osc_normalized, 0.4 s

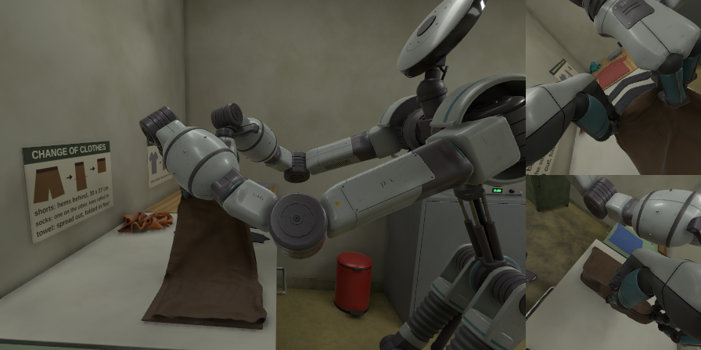R 682 -44 1087, -1 -12 -99, 0 99 -12, 0, tips 20 49 152, 31 67 155, 6 69 153. L 816 -46 1086, 0 -16 -99, 1 99 -16, 1, tips 21 -36 153, 29 -58 153, 7 -58 153. Base. Camera 531 865 1291, 5 -99 -16, -100 -5 2

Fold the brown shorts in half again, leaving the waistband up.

[-0.001, 0.129, 0.024, -0.016, -0.010, 0.000, 1.00, 0.000, 0.000, 0.000, 0.000, 0.000, 0.000, 0.000, 0.000, 0.000, -0.005, 0.124, 0.023, -0.006, 0.002, 0.000, 1.00, 0.000, 0.000, 0.000, 0.000, 0.000, 0.000, 0.000, 0.000, 0.000, 0.000, 0.000, 0.000]
